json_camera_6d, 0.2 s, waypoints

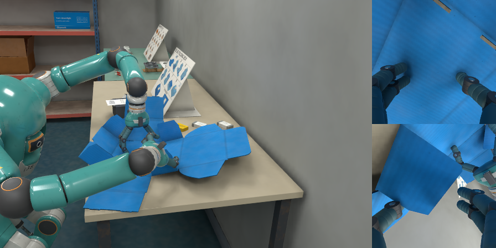R -71 81 1111, 19 -8 98, -74 -66 9, 77, tips 0 -50 145, 12 44 146, -12 44 146. L -183 88 1279, -4 93 37, 89 -13 43, 74, tips 0 43 145, 12 -49 147, -12 -46 147. Base. Camera 591, 3 -92 -38
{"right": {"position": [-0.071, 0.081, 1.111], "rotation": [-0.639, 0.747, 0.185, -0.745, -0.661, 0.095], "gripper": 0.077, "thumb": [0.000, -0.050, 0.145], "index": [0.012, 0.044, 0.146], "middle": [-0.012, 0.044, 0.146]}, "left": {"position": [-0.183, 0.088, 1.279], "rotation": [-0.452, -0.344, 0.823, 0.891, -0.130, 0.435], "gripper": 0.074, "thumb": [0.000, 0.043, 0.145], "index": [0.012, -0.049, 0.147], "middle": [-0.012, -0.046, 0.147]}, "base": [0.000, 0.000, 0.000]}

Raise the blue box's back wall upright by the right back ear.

{"right": {"position": [-0.099, 0.069, 1.106], "rotation": [-0.547, 0.819, 0.173, -0.825, -0.562, 0.052], "gripper": 0.061, "thumb": [0.000, -0.041, 0.145], "index": [0.012, 0.044, 0.146], "middle": [-0.012, 0.044, 0.147]}, "left": {"position": [-0.184, 0.102, 1.287], "rotation": [-0.464, -0.347, 0.815, 0.885, -0.139, 0.445], "gripper": 0.070, "thumb": [0.000, 0.040, 0.145], "index": [0.012, -0.045, 0.147], "middle": [-0.012, -0.043, 0.147]}, "base": [0.000, 0.000, 0.000]}
